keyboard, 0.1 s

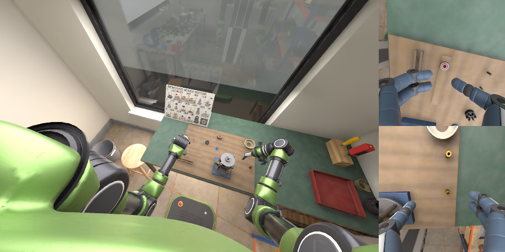R 423 825 293, 4 100 -1, 97 -4 -22, 102, tips 0 -60 146, 12 59 146, -12 59 147. L -36 874 395, 0 100 -3, 17 3 99, 32, tips 0 25 130, 12 -24 130, -12 -24 131. Base. Camera 947, 0 82 57, 100 0 0

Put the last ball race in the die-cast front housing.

R> d2 f2 s3 L> f3 w1
